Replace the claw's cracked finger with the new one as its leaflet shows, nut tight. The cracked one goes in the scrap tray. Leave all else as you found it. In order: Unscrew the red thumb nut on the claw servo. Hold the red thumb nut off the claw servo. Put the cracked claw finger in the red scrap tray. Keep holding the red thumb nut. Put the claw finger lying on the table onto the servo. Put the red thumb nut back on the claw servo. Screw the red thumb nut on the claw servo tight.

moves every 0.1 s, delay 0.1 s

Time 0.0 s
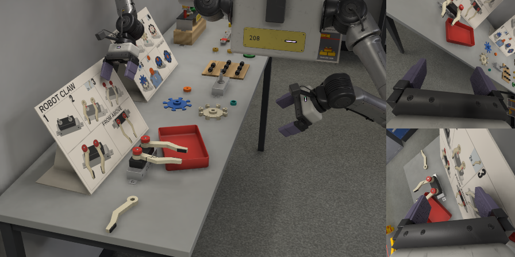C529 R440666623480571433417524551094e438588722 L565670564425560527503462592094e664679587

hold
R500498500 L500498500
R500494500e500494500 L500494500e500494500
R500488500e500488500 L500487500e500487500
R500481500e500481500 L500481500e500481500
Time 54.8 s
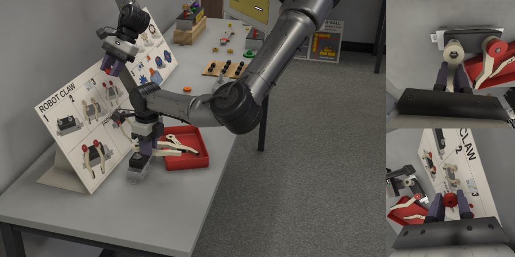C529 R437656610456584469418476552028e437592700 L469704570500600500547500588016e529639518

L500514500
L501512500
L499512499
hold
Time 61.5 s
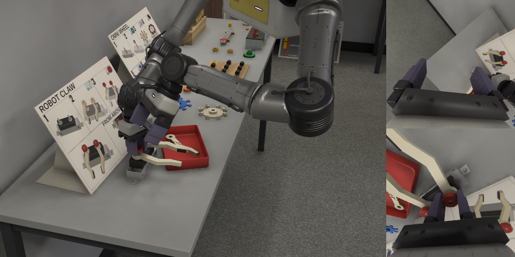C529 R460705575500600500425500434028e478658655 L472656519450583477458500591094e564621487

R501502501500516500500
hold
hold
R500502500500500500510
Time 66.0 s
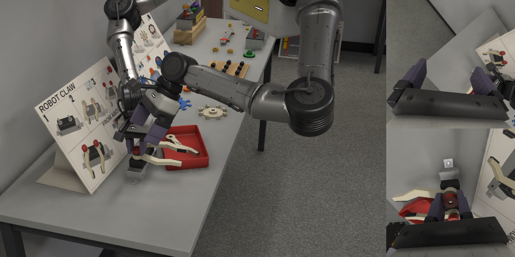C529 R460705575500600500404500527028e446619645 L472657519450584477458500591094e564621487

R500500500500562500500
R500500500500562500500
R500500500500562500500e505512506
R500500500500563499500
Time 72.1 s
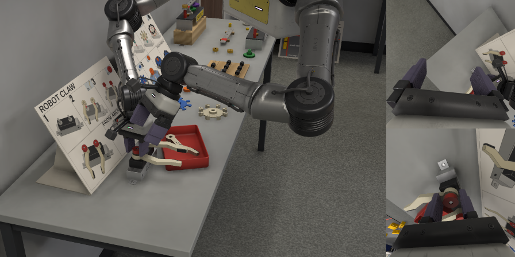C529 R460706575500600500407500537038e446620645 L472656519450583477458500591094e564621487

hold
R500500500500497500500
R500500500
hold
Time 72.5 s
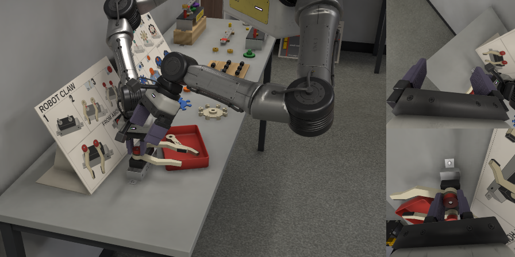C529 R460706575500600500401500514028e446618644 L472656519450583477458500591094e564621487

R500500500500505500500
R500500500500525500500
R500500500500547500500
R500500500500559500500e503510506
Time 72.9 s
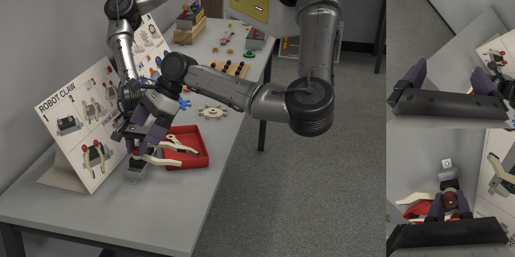C529 R460706575500600500407500536028e446619645 L472657519450584477458500591094e564621487

R500500500500562500500
R500500500500562500500
R500500500500563500500
R500500500500563500500
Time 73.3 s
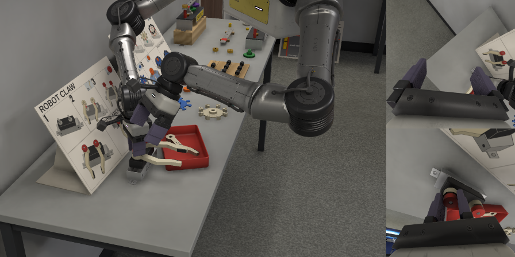C529 R460706575500600500467500595028e448624648 L472656519450584477458500591094e564621487

R500500500500563500500e506513506
R500500499500562500500
R500500499500562500500
R500500499500562500500
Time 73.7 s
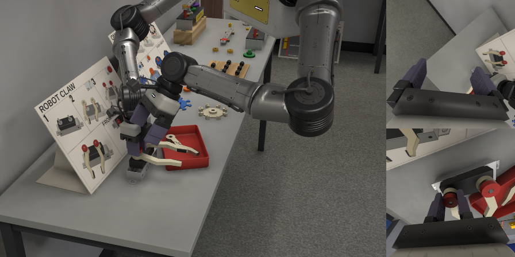C529 R460706575499600500553500585028e450630651 L472657519450584477458500591094e564621487

R500500499500562500500
R500500499500562500500e510515505
R500500499499563500500
R500500499499562500500
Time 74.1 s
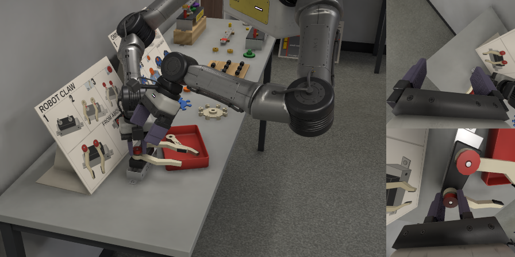C529 R460706575500600501599500513028e455637653 L472657519450584477458500591094e564621487

R500500499499563500500
R500500499499562500500e514515503
R500500499500562500500
R499500499500562500500
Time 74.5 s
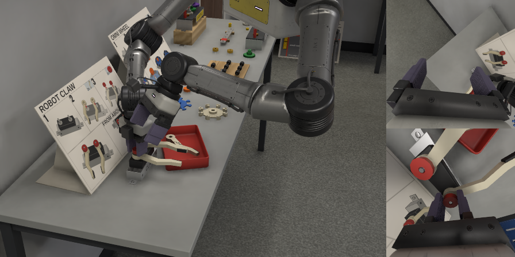C529 R460706575500600500573500431028e460643655 L472656519450584477458500591094e564621487

R499500499500563500500
R499500499500562500500e518517501
R499500499500562500500
R499500499500562500500
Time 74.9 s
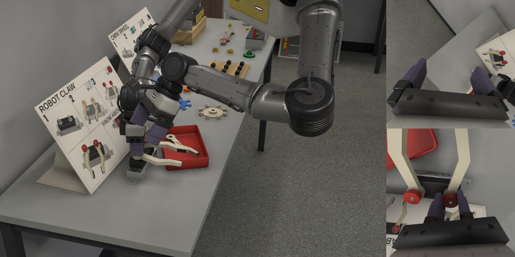C529 R460706575500600500493500400028e468650656 L472657519450584477458500591094e564621487

R499500499500562500500e523515498
R499500500500562501500
R499500500500559501500
R499500500500538500500
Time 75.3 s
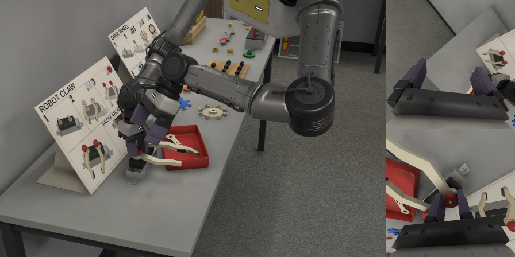C529 R460706575500600500418500442028e477657655 L472656519450584477458500591094e564621487

R500500500500515500500e504502499
hold
hold
R500500500500500500510
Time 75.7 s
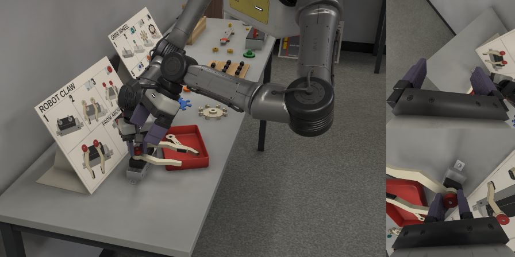C529 R460706575500600500407500463028e481659654 L472656519450583477458500591094e564621487

hold
hold
hold
hold
hold
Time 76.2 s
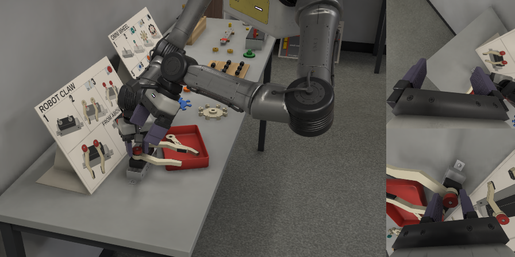C529 R460706575500600500407500463038e481659654 L472656519450583477458500591094e564621487

R500500500500496500500
R500500500500475500500
R499500500500453500500
R499500500500441500500e474485505
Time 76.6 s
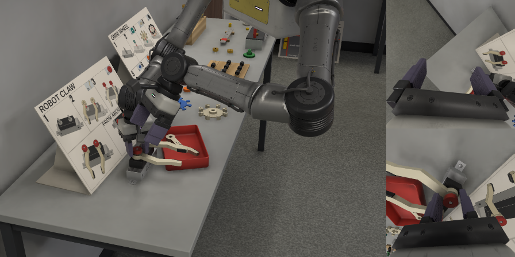C529 R460706575500600500413500451038e479658654 L472657519450584477458500591094e564621487

R500500500500438500500
R500500500500438500500
R500499500500438500500
R500499500500437499500e479481500
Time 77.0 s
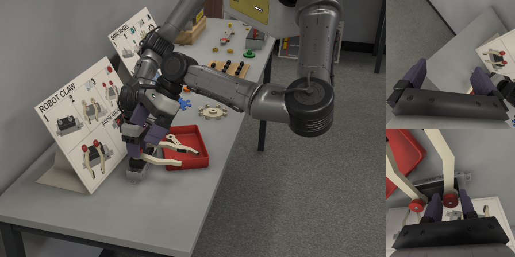C529 R460706575500600500480500402038e470652656 L472656519450583477458500591094e564622487

R500500500500438499500
R499500500500438500500
R500500500500438500500
R500499500500438500500e483481496
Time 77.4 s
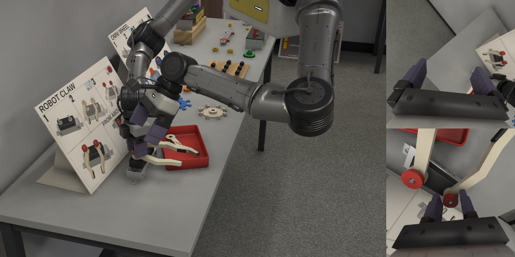C529 R460706575500600500564500423038e462645655 L472656519450583477458500591094e564621487

R500500500500438500500
R500500500500438500500
R501500500501438499500
R500499499500437500500
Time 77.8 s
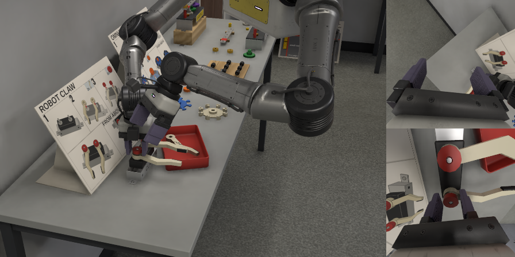C529 R460706575499600500600501500038e456638654 L472656519450583477458500591094e564621487

R499499499500438500500
R500500500500438500500e489482493
R501500500500438500500
R500499500500437500500
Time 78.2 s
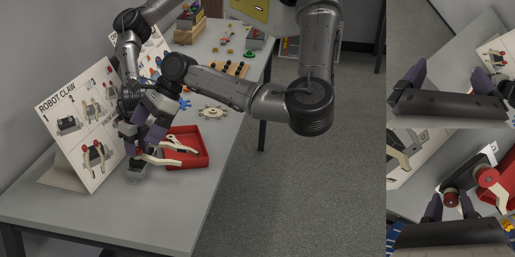C529 R460706575500600500563500578038e451631651 L472657519450583477458500591094e564621487

R500500500500438500500
R500500500500438500500
R500500500500438500500
R500499500501438500500e494484491
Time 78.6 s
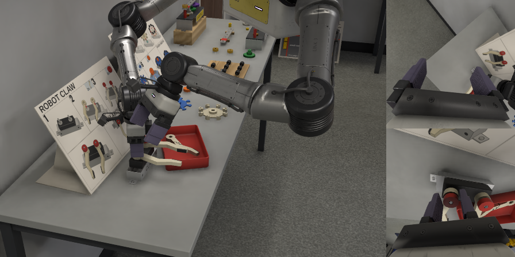C529 R460706575500600499479500598038e448625648 L472656519450583477458500591094e564621487

R500500500500438500500
R500500500500438500500
R500500500500441500462
R500499500500462500500
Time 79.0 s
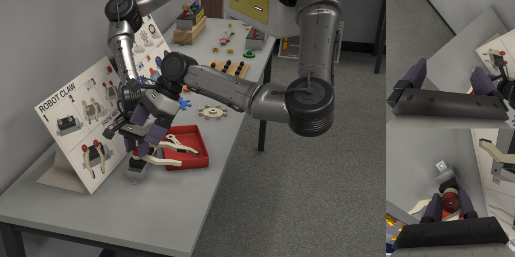C529 R460706575500600500411500546038e446620645 L472656519450583477458500591094e564621487

R500500500500485500500
hold
R500500500
hold
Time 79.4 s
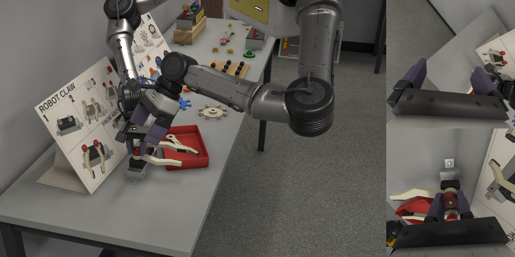C529 R460706575500600500401500514028e446618644 L472656519450583477458500591094e564621487

R500500500500504500500
R500500500500525500500e501502501
R500500500500548500500
R500500500500560500500
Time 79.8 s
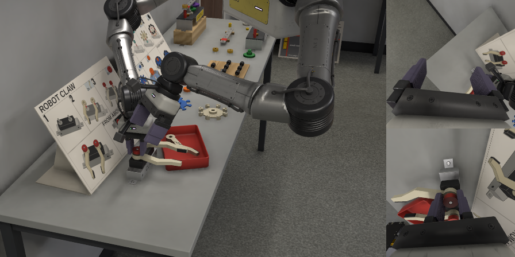C529 R460706575500600500404500526028e446618644 L472656519450583477458500591094e564621487

R500500500500562500500
R500500500500563500500
R500500500500562500500e504512506
R500500500500562500500
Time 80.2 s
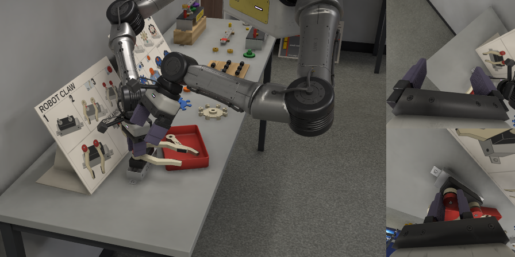C529 R460706575500600500458500591028e448624648 L472657519450584477458500591094e564621487

R500500499500562500500
R500500499500562500500
R500500499500563500500
R500500499500562500500e509514506
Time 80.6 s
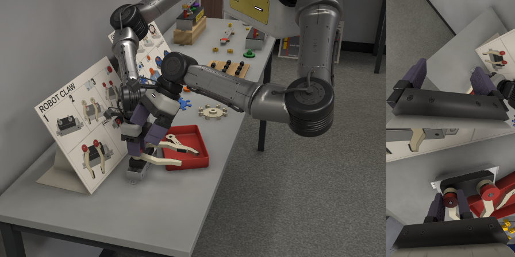C529 R460706575500600500543500590028e450630650 L472656519450583477458500591094e564621487

R500501499499562500500
R500501499499563500500
R500501499500562500500
R500501499500563500500e511516504
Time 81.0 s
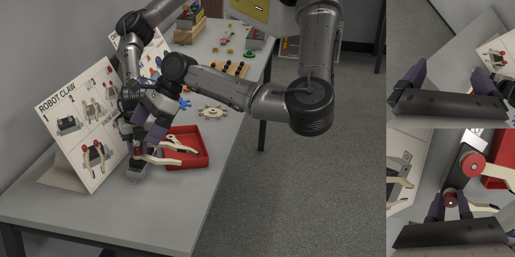C529 R460706575500600500597500524028e454636653 L472657519450584477458500591094e564621487

R500501499499562500500
R500501499500563500500
R500501499500563500500
R499501499500563500500
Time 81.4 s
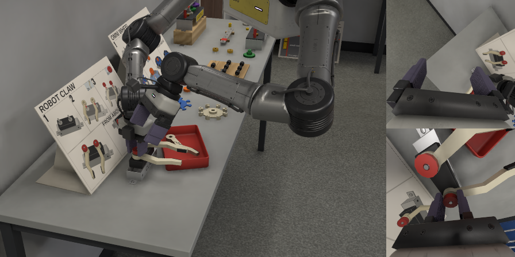C529 R460706575500600500580500440028e460643655 L472657519450584477458500591094e564622487

R499501499500562501500e517515501
R499501499500562501500
R499501499500562500500
R499501499500562500500
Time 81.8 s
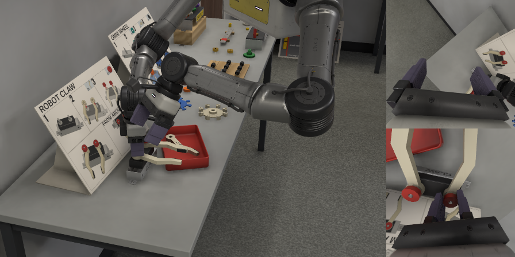C529 R460706575500600500503500400028e467650656 L472656519450584477458500591094e564621487

R499501500500562500500e521515498
R499501500500563500500
R499501500500558500500
R499501500500538500500
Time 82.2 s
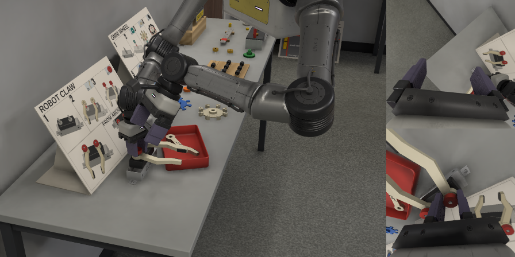C529 R460706575500600500425500434028e476657655 L472657519450584477458500591094e564621487

R500501500500515500500
hold
hold
R500501500500500500510
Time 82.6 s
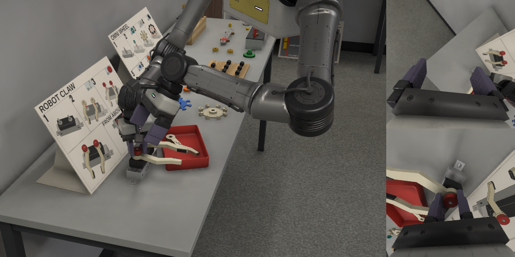C529 R460706575500600500407500463028e481659654 L472656519450583477458500591094e564621487

hold
hold
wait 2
R500500500
R500500500500496500500
